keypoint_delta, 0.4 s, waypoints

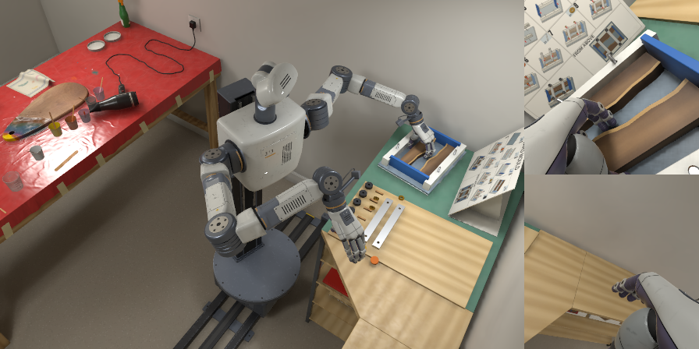R 263 1136 757, 0 100 0, 61 0 -80, 96, tips 15 -12 123, 21 106 124, 4 106 125, -13 107 122, -28 104 102. L 706 1414 1427, 1 100 1, -72 0 70, 65, tips 15 -7 125, 24 -86 125, 6 -87 126, -10 -41 62, -22 -40 55. Base. Camera 2296, 1 74 67, 100 -1 0

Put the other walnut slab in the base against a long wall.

L505498494486493513492504507t500501500i500499500m500500500r500499503l500500503 B500500500
